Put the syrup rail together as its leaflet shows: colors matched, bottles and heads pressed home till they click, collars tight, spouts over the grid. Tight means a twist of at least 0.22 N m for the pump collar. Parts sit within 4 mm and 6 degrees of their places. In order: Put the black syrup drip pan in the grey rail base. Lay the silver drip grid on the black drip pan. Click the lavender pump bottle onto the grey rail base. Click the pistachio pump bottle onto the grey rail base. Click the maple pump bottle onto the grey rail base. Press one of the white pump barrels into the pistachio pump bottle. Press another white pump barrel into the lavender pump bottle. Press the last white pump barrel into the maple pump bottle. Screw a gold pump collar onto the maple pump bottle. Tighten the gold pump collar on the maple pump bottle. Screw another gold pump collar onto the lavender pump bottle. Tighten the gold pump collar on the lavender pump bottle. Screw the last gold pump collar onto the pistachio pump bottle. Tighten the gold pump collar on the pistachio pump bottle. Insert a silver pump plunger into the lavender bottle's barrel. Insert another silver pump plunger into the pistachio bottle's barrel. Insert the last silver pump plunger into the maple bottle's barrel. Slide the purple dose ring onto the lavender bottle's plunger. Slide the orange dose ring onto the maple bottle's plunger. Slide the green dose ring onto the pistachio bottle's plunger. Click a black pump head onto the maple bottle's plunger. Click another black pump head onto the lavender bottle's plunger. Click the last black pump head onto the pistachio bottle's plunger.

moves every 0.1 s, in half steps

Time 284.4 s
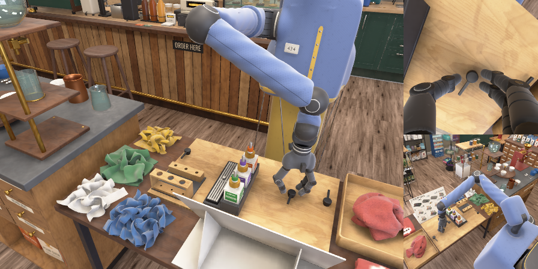C533 R581689438500600500600500505040t500468677i515531678m485530678e500553491

R500524502t500504500i500495500m500496500
R502514502t500505500m500495500
R502506500t500505500i500495500m500495500
Rt500505500i500495500m500495500
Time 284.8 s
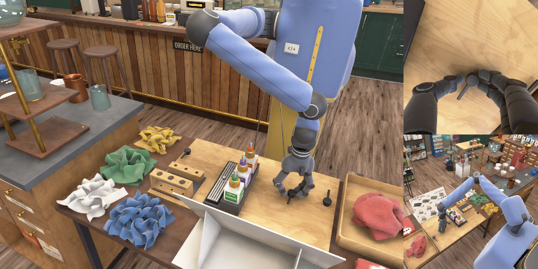C533 R581692438500600500600500505030t500473677i515526678m485525678e501555490

Rt500505500i500495500m500495500
R502498502t500505500i500495500m500495500
Rt500505500i500495500m500495500
Rt500501500i500495500m500495500
Rt500503499i500497499m500498499
Rt500508497i500494498m500495498
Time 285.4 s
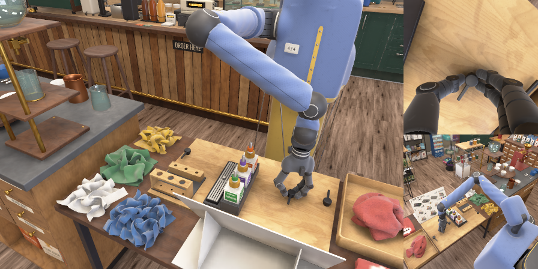C533 R581692439500600500600500505021t500477677i515520679m485520679e500556490

Rt500514494i500491496m500491496
Rt500514494
Rt500514495i500490496m500490496
R502494502i500489496
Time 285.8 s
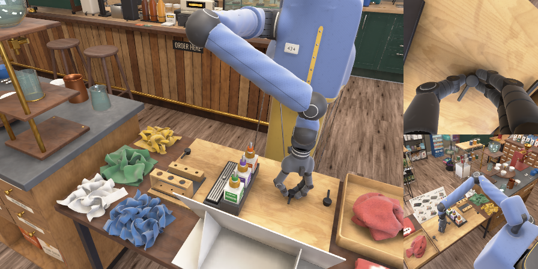C533 R581692439500600500600500505018t500479676i515520678m485520678e500556490

R500476502500502500500
R495452505500508500500
R479430518498526500500e467460529
R461418532498544500500e449456542
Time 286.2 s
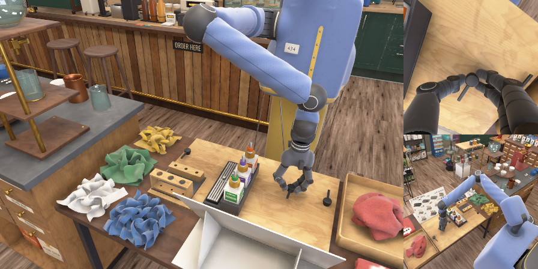C533 R579684440500600499600500496018t500479676i515520678m485520678e497550493

R444412541500560500500e433460555
R437414546502568500500e428466562
R436412548500574500500e427466568
R436412548500574500500e430464572
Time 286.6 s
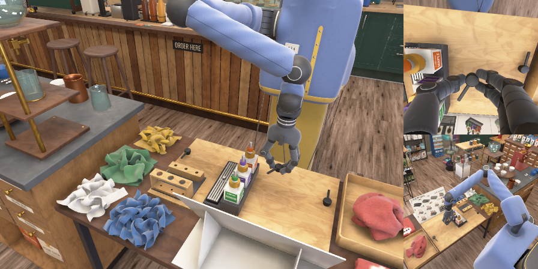C533 R566666449500600498587499451018t500479676i515520678m485520678e482542507

R434412551502574500500e433464575
R434412549502574500500e437458579
R434418549502574500500e452436582
R436426548502574500500e457432585
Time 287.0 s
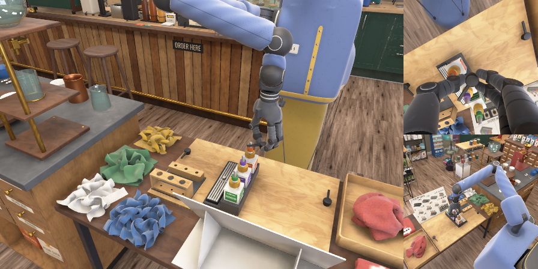C533 R551648459500600498550498414018t500479676i515520678m485520678e469531523

R443450545502566500500e467438577
R454480537502552500500e476462557
R469510522502534500500e483494528
R484530513500520500500
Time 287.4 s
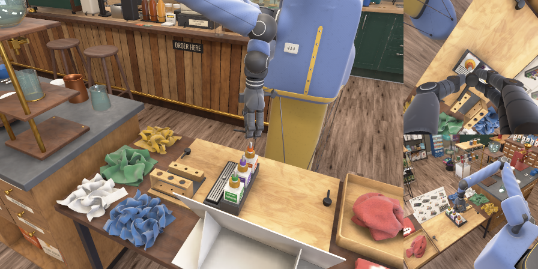C533 R541643467500600498514498401018t500479676i515520678m485520678e464523536

R495530505500508500500
R501520504
R502506502500500502500
hold
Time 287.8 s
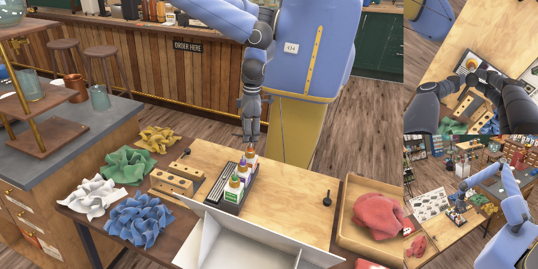C533 R540648468500600498510498401018t500479676i515520678m485520678e463526535

hold
hold
hold
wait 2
R511500502500506500500
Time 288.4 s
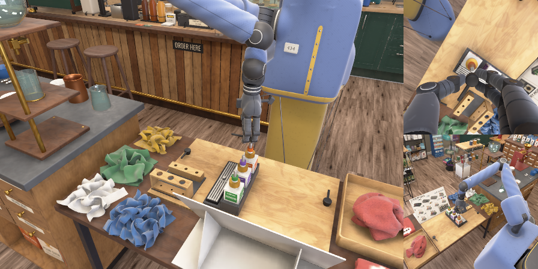C533 R540648467500600498510498401018t500479676i515520678m485520678e463526535

R517502503500510500500
R519502503
R518500501
R514500501
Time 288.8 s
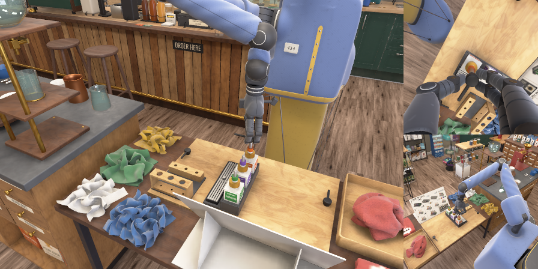C533 R543649468500600498506498400018t500479676i515520678m485520678e464526533

R511502502
R507504503
R504506501
R502506502
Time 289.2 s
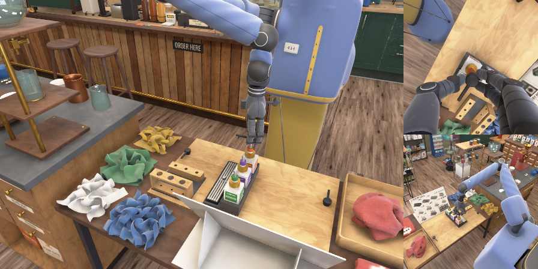C533 R544650468500600498506498400018t500479676i515520678m485520678e465527531

R502508502
R502510502
R502510502
R502508500
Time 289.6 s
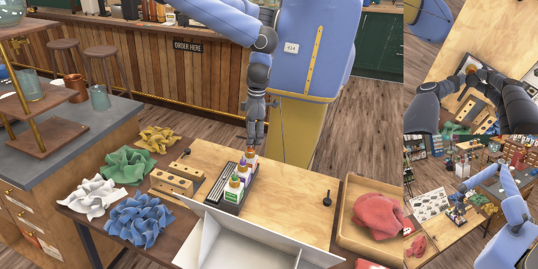C533 R544652468500600498506498400018t500479676i515520678m485520677e464528531

R502506500500502500500
hold
hold
R502512502e498508498
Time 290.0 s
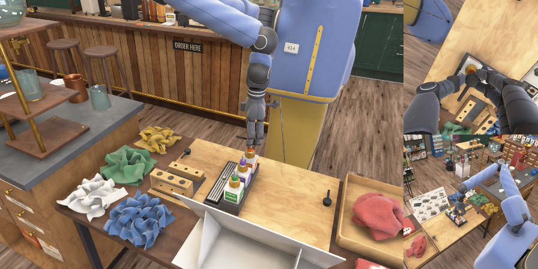C533 R544652468500600498505498400018t500479676i515520678m485520677e464529531

R502520502e497510496
R502522502
R500518500
R500518502
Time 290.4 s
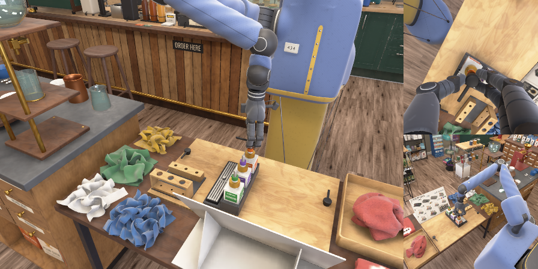C533 R544653468500600498505498400018t500480676i515520677m485520677e464529530

hold
hold
R502508502t500510497i500492498m500492498
R502502502t500503499i500497499m500497499
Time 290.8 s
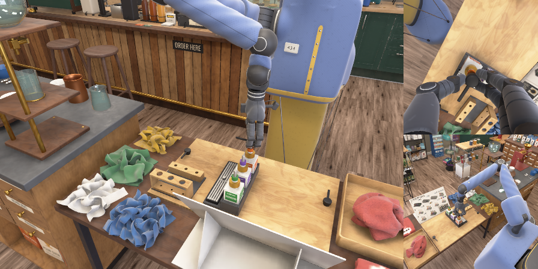C533 R544653468500600498505498400018t500479676i515520677m485520677e464529531

R502502502t500499500i500501500m500501500
Rt500498500i500502500m500502500
R503502504t500497500i500503500m500503500
Rt500496500i500504500m500504500
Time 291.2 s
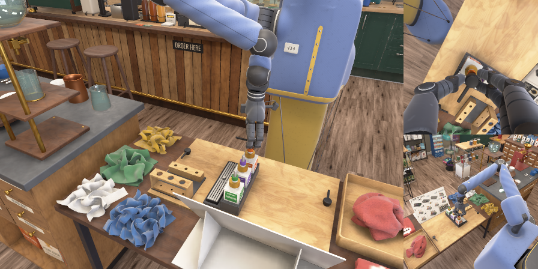C533 R544654468500600498505498400024t500476676i515523677m485523677e464529530

Rt500493500i500507500m500508500
Rm500506501
hold
R502484502500498500500
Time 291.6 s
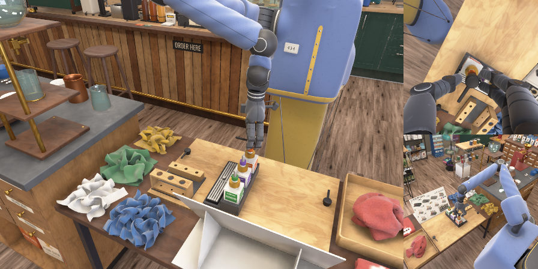C533 R544654468500600499505499400037t500470676i515529678m485529678e464529530

R500462502
R487444508500488500500e494468532
R471438520500474500500
R445452532500454502500t500498500i500501500m500501500
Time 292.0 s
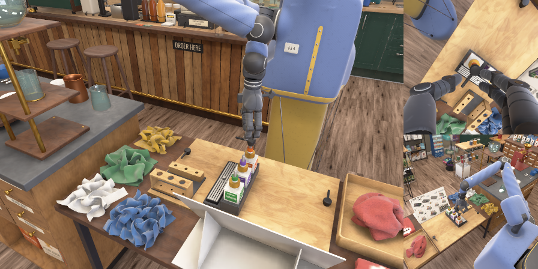C533 R540643471500600498518498402037t500470676i515529678m485529678e462523537

R423482545502434502500e450494582
R408508552502422502500e453494588
R406526554502420502500e455500586
R410532553502422502500e454512582
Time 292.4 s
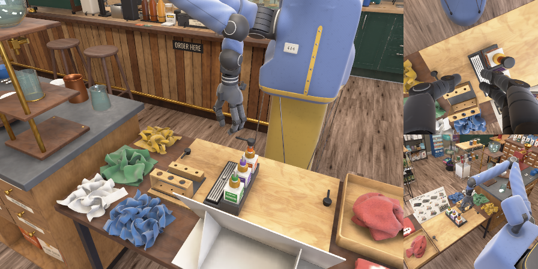C533 R520645481501600499567499426040t500468676i515530678m485530678e453521555

R412536553502424502500e454526580
R410538553500422502500e454532584
R410540553500422502500e458534581
R410542553500422502500e462536580
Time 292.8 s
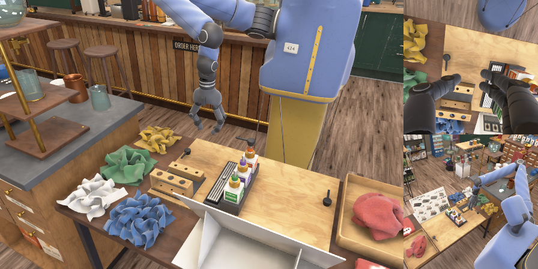C533 R501654492501600499597499474040t500468676i515530678m485530678e443527573

R412550551500426502500e467540573
R414560550502426502500e468548567
R423576547502434502500e471550554
R440586538500446502500
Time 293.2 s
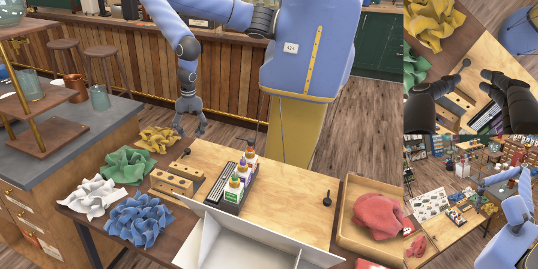C533 R483669502502600501597498523040t500468676i515530678m485530678e437536587

R462576523499466504500e479558520
R480562514499482504500e481564510
R495540505500492502500e485558505
R500526502e487544508
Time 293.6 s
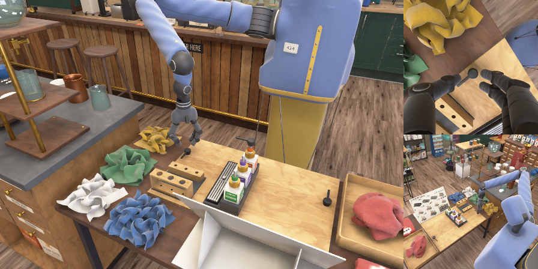C533 R479681504500600501593499536040t500468676i515530678m485530678e433547589

R502510502e493524507
R504502501
hold
hold
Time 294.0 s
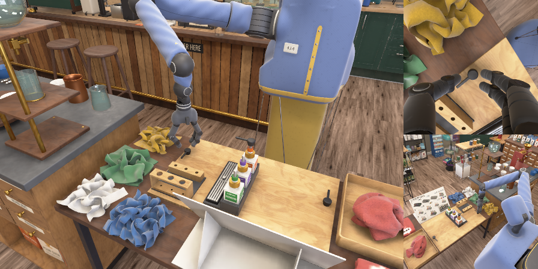C533 R479682504500600501593500536040t500468676i515530678m485530678e433550589

hold
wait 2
R504510499498500500500e493528507
R508522499e489546508
R506530501e492542501
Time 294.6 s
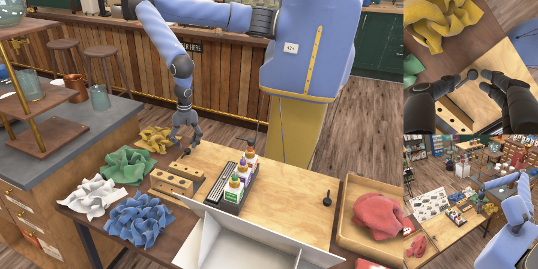C533 R479685504500600500593500536040t500468676i515530678m485530678e432554590

R506528499
R504526499
R504522501t500503500i500497500m500496500
R503514504t500504500i500496500m500495500
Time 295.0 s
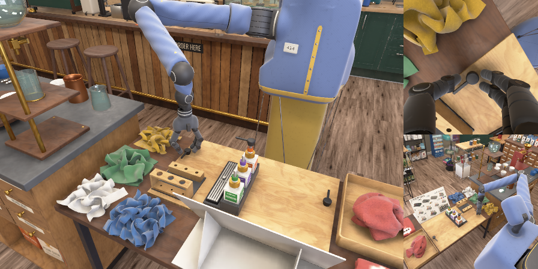C533 R480691504500600500593500536039t500468676i515530678m485530678e431558588

R502506502
Rt500504500i500496500m500495500
Rt500504500i500496500m500495500
Rm500495500
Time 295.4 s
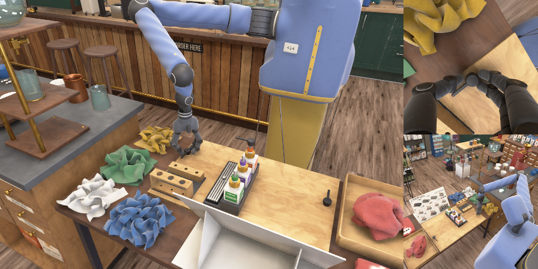C533 R480692504500600500593500536028t500473676i515525678m485523678e431559588

Rt500504500i500496500m500495500
Ri500496500m500495500
Rt500504501m500495500
Rt500499501i500496501m500501500
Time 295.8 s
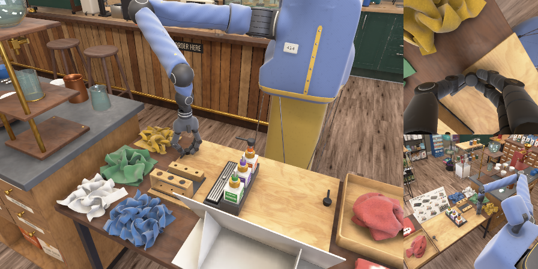C533 R480692504500600500593500536021t500476676i515521678m485519678e431559588

Rt500501499i500499500m500498499
Rt500507497i500496498m500494497
Rt500510496i500494497m500491497
R502494500
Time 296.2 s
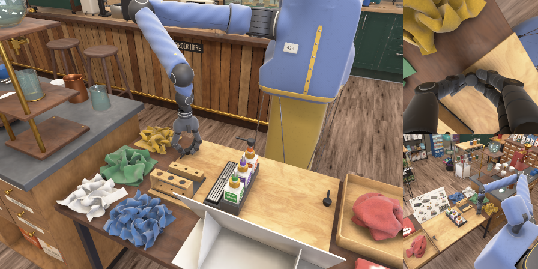C533 R480692504500600500593500536019t500477676i515520677m485519678e431559588

R504474499500502500500
R509454494500506500500
R527438473500522500500e508474478
R548434451500538500500t500509497i500494498e517464446
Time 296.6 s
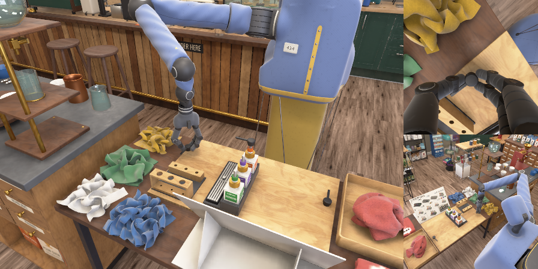C533 R482684502500600499596500529019t500478676i515520677m485518678e432556587

R561434432500552500500t500510497i500493498m500491498e523460427
R568436427500558500500t500512496i500492497m500490497
R573436422500562500500i500491497
R573436423500562500500t500512496m500489496
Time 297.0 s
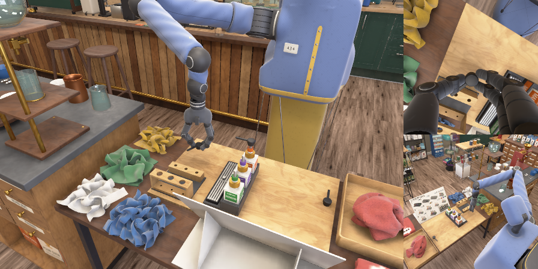C533 R495671487500600499599500489018t500478676i515520677m485518678e438548570

R571438424500560500500e536470418
R573438422498562498500e548448418
R571438424498562498500e557436420
R571436424498562498500e553452425
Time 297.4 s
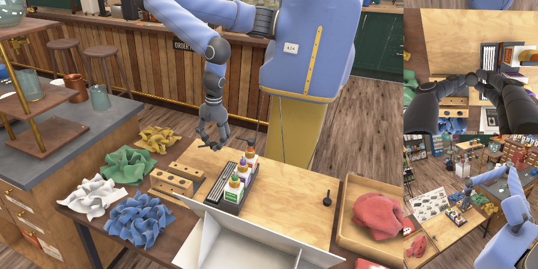C533 R510659470500600499585500447018t500478676i515520677m485518678e448537552

R571436424500562498500e552468427
R571440424500560498500e562450430
R566448429498556498500e565450435
R559456436498550500500e553472444
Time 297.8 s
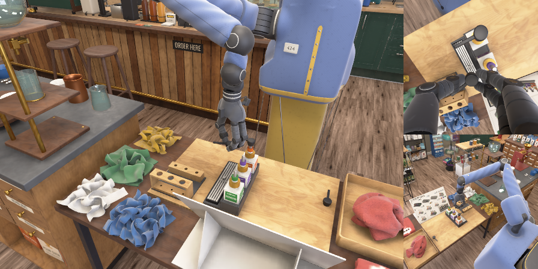C533 R524647454500600499554499416018t500478676i515520677m485518678e461526537

R547484455500538498500e531504456
R529508470500526498500
R514518485
R508516497498504500500t500510497i500493498m500491497
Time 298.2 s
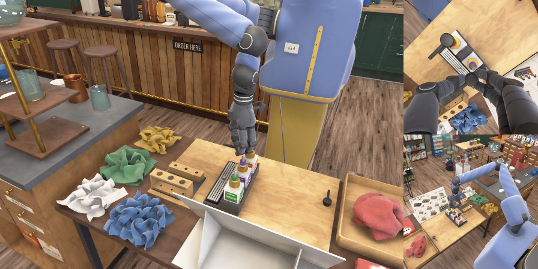C533 R531647447501600499535499407018t500478676i515520677m485518678e467527529

R504508501t500508497i500494498m500492497
hold
hold
hold
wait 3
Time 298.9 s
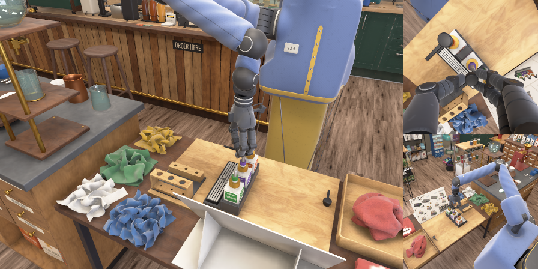C533 R531648447500600498535498406019t500478676i515520677m485518678e466528529

R509498502500496502500
R515498503498492502500
R519500503
R515500503
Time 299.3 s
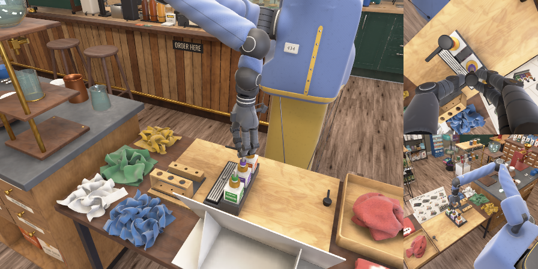C533 R533648447500600498539498408019t500478676i515520677m485518678e467528528

R511500502
R509500502
R509502502
R504506501
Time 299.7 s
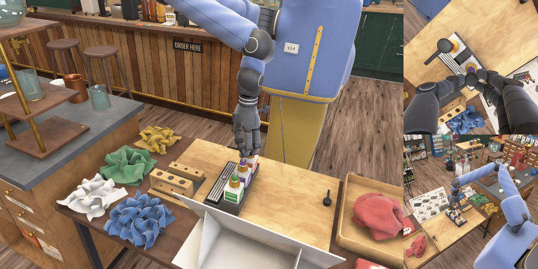C533 R534649448500600498539498408019t500478676i515520677m485518678e468528527

R502508502
R502508502
R504508501
R504510501
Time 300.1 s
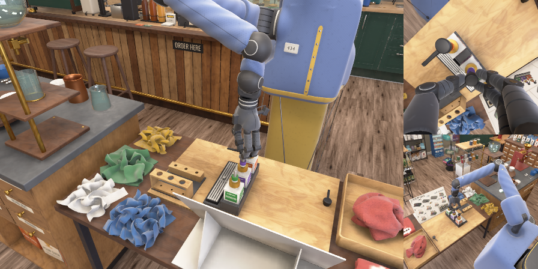C533 R534651448500600498539498408019t500478676i515520677m485518678e467529527

R502508502t500510497i500493498
Rt500511496i500492498m500491497
Rt500513496m500490497
hold
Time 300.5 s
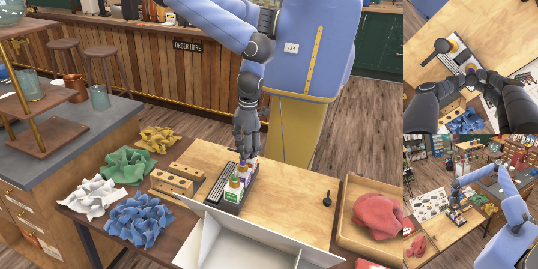C533 R534651447500600498539498408018t500478676i515519677m485518678e467530526

R502504502i500491497
R502512502t500512496m500489496
R502518502
R502522502
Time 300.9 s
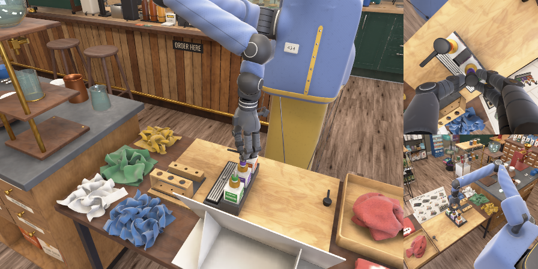C533 R534652447500600498539498408018t500478676i515519677m485518678e467531526

R502522502e504510491
Re501506496
hold
R500516502
